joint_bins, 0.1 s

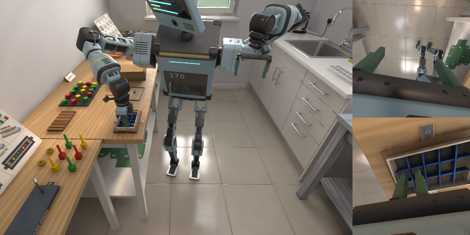R joints -31 137 44 114 -77 61 -42, 465 -250 30, 0 -1 -100, -98 -18 1, 16. L joints 30 129 27 122 -43 90 -140, 332 320 299, 0 0 -100, 0 -100 0, 110. Torso joints 395. Base. Camera 1206 154 675, -78 -15 -60, -19 98 1

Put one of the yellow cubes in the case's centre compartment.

133 127 130 128 133 133 126 38 128 128 128 128 128 128 128 255 128 128 128 128
